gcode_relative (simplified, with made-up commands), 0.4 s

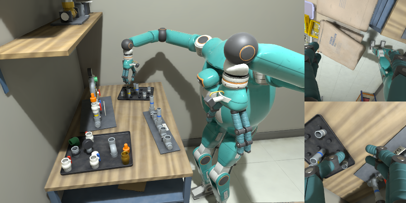R 462 -416 191, 1 2 -100, 81 59 2, 38, tips 0 -28 145, 12 27 147, -12 27 147. L 427 467 378, 0 0 -100, 0 -100 0, 126, tips 0 75 145, 12 -74 147, -12 -74 147. Base. Camera 782 833 745, -31 -82 -49, -93 37 -3

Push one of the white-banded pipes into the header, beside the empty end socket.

T1 G91 G1 X18.6 Y-93.3 Z-30.1 A-0.9 B0.4 C-0.1 S37.9
